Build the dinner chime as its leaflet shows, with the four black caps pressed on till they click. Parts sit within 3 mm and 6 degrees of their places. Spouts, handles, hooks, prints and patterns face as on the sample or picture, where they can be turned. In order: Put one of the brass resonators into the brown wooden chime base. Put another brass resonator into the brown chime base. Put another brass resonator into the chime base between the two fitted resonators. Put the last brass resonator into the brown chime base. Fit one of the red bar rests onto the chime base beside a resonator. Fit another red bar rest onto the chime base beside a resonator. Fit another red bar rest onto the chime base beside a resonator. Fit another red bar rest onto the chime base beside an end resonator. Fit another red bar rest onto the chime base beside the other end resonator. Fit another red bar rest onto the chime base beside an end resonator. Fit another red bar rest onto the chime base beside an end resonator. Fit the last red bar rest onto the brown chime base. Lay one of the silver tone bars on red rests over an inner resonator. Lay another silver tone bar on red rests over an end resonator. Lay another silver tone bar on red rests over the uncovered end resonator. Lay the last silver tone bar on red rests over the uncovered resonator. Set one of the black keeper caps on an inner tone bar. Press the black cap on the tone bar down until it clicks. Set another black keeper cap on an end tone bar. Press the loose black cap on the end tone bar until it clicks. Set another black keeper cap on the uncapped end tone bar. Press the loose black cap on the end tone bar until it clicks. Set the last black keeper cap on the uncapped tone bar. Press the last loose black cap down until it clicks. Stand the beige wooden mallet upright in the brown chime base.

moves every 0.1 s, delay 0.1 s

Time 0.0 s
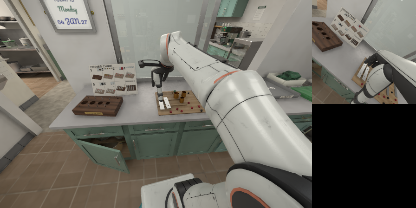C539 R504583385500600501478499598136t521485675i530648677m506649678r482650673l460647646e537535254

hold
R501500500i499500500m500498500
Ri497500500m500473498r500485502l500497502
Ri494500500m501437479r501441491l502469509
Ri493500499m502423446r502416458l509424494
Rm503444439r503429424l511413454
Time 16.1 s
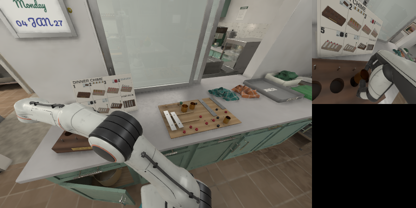C539 R396633359503600503553496585020t524537654i524595656m509564589r486561579l469559573e478558290

R501501500500499501500
R502499500
hold
hold
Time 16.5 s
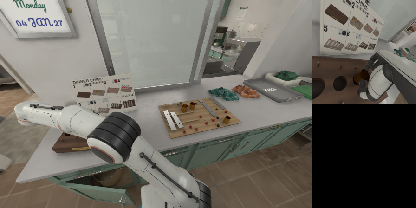C539 R396634359502600503552496585020t524537654i524595656m509564589r486561579l469559573e478558290

hold
hold
R502499500
R503499500
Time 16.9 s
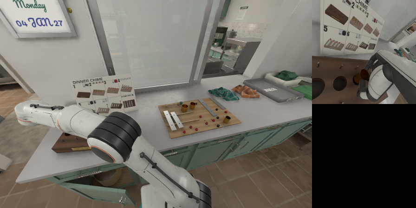C539 R396634359502600503552496585020t524537654i524595656m509564589r486561579l469559573e478558290

hold
hold
R501498499
hold
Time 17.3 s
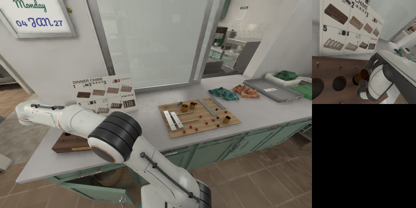C539 R396634359502600503552496585020t524537654i524595656m509564589r486561579l469559573e478557290

hold
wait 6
R501499499
R500500499500500501500
R500501498500500502500
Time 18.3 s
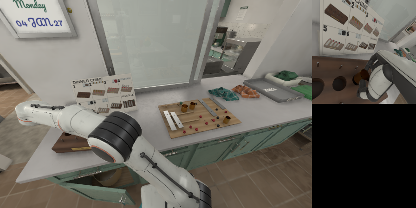C539 R396634359502600503552496585020t524537654i524595656m509564589r486561579l469559573e478557290

R500501497
R500501498500500501500
R501502499
R502502500
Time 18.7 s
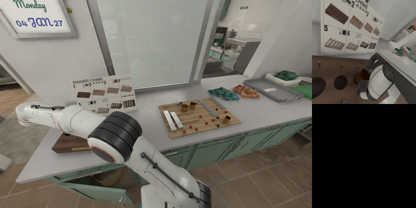C539 R395636358500600503552497585020t524537654i524595656m509564589r486561579l469559573e478557289

R503502500
R503502500
R502503499
R501503499
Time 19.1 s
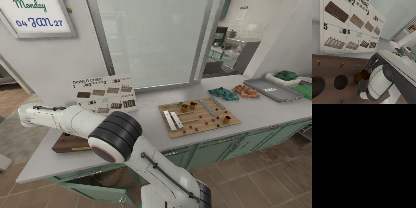C539 R396637358500600503552497585020t524537654i524595656m509564589r486561579l469559573e479557289

R501504499
R501504500
R501503499
R501503499
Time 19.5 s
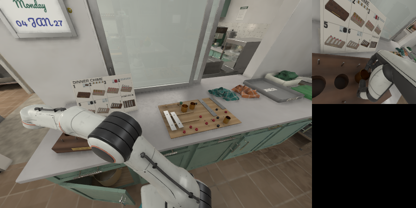C539 R396640358500600503552497585020t524537654i524595656m509564589r486561579l469559573e478557290

R501503499
R501504500
R502504500
R502504499
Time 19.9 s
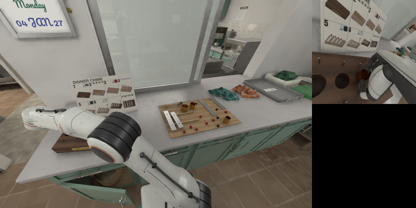C539 R396642358500600503552497585020t524537654i524595656m509564589r486561579l469559573e478558290

R501503499
R501503499
R501503500
R501503500
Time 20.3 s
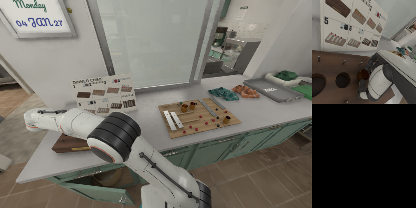C539 R396644358500600503552497585020t524537654i524595656m509564589r486561579l469559573e477558290

R501504499
R502504499t501506498i500495499
R502503499
R502502500
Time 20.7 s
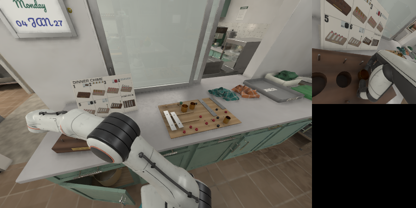C539 R396646358500600503552497585020t524537654i524594656m509564589r486561579l469559573e477558290

R501499500
hold
hold
R502499499
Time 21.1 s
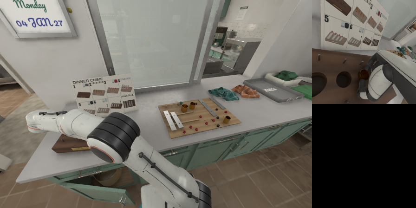C539 R396646358500600503552497585020t524537654i524595656m509564589r486561579l469559573e477559290

hold
hold
Rt501505499
R501498500t500502499i500498499
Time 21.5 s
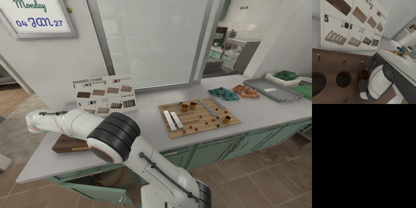C539 R396646358500600503552497585020t524537654i524595657m509564589r486561579l469559573e477558290

Rt500499500i500501500
Ri500501500
R501497499t500498500i500502500
R501495499t500498500i500502500
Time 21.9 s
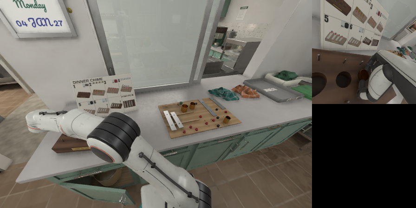C539 R396646358500600503552497585022t524536654i524596657m509564589r486561579l469559573e477558290

R501492499t499496501i499505500m500500501r500500501l500500501
R502488500t495492510i497510509m500499507r500499502l501498505
R503477501t497489518i498514520m500499508r500497509l500498504
R507467502t500486519i499515519m500500508r500498505l501497508
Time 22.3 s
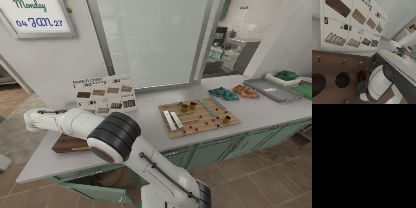C539 R396641358500600503552497585033t521529660i522605663m509563593r486560581l469558575e479557290

R518464506500499500500t503490512m500500508r500498509
R530467511499497500500t501495505i500504503m500499507r500499507l501500504
R540475515499496500500m500499506l501500503
R546484516499497500500t499498500i500501500
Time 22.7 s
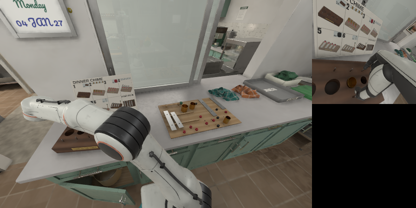C539 R405627362499600503549498587051t522518677i521617678m509562603r486557592l470556582e490549288

R549492516499497500500r500500501l500500502
R550496517500496500500
R550499518500496500500l500500501
R548499517500497500500
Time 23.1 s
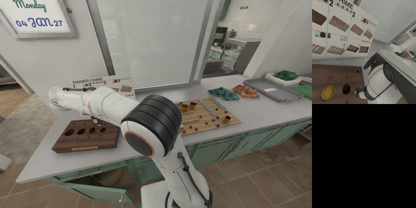C539 R426624370499600501544499590053t522516676i522618678m509562605r486557593l469556584e507540285

R549498517500497499500
R550498518500497499500
R550499518500497500500
R549499517500497500500
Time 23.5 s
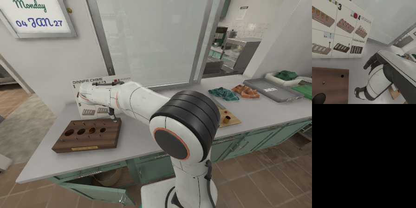C539 R448624378499600500539500592053t522516676i522618678m509562605r486557593l470556584e519536281

R550498518500497499500
R550498518500496499500
R549499518500496500500
R549499518500497500500
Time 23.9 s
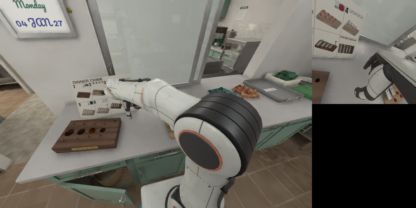C539 R469624386499600499533501594053t522516676i522618678m509562605r486557593l470556584e528535276

R549499518500497500500
R548499517500497500500
R549499518500497499500
R550499519500497499500
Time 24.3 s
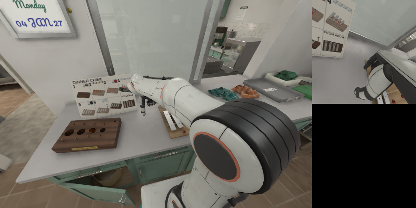C539 R490624394498600497528503596053t522516676i522618678m509562605r486557593l470556584e532534273

R549499518500497500500
R549498518501497500500
R549498518501496499500
R550499518500496499500
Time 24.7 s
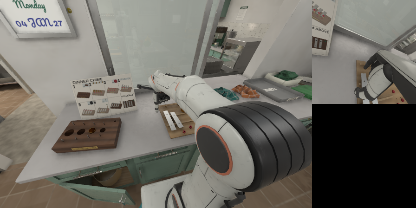C539 R512624402498600497523504597053t522516676i522618678m509562605r486557593l470556584e533534274

R549500518500497500500
R549500518500497500500
R549499518500497499500
R549500518501497499500
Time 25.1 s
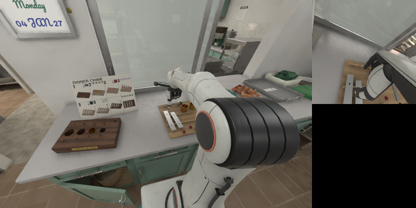C539 R533624411499600495517505598053t522516676i522618678m509562605r486557593l470556584e534535282

R548503517501497500500
R549506517500497500500
R544513516500497499500
R538519514
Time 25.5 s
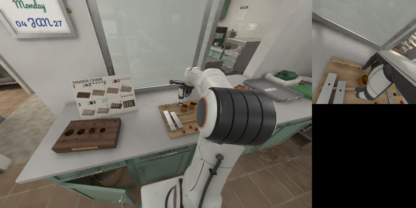C539 R554627419499600494511506599053t522516676i522618678m509562605r486557593l470556584e539538292

R525522508
R513522503
R504516500
R500508499
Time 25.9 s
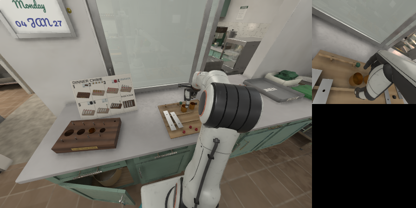C539 R564636422499600494510506599053t522516676i522618678m509562605r486557593l470556584e541540298

hold
R499500499
hold
hold
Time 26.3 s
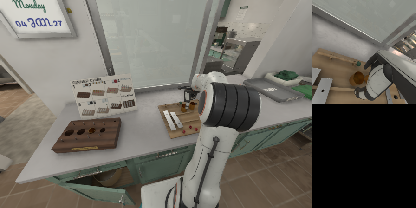C539 R564638422500600495511505599053t522516676i522618678m509562605r486557593l470556584e541540298

hold
hold
R498499498
hold
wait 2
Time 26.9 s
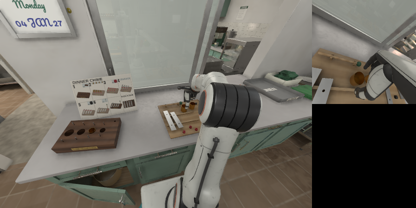C539 R564638422500600495511505599053t522516676i522618678m509562605r486557593l470556584e541539298

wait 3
R500506499t500505500i500495500
R500512499500499501500t500505499
R500517499t500505497i500495498
R501517499t500504495i500495493
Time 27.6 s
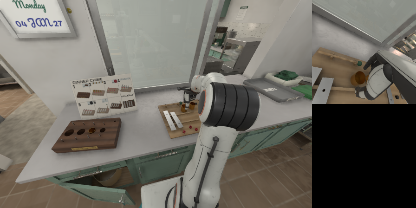C539 R564641422499600494510506599046t522520676i522614678m509562605r486557593l470556584e542540299

R500513499t500504493i500495491
R500509499t500502496i500496491
Rt499499502i500496491
Rt500498504i501496491
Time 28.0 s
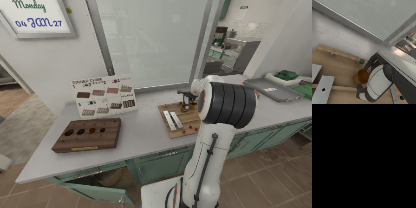C539 R564647422499600494510506599039t522524669i522607667m509562605r486557593l470556584e542541301

R500499499t500503497i501496491
Rt501506488i501496494
R500499499i501496497
Rt501503490i501496499
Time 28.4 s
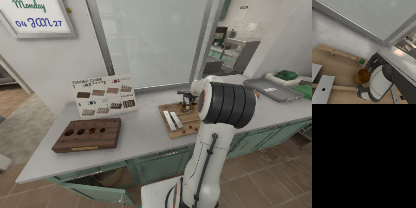C539 R564647422499600495510506599032t522528665i523601657m509562605r486557593l470556584e542541301

Rt500501498i500501500
Rt500502502i500499499m500500499r500500499l501500499
Rt499505503i500497499m500500496r500500496l501501496
Rt500506501i501494498m500499495
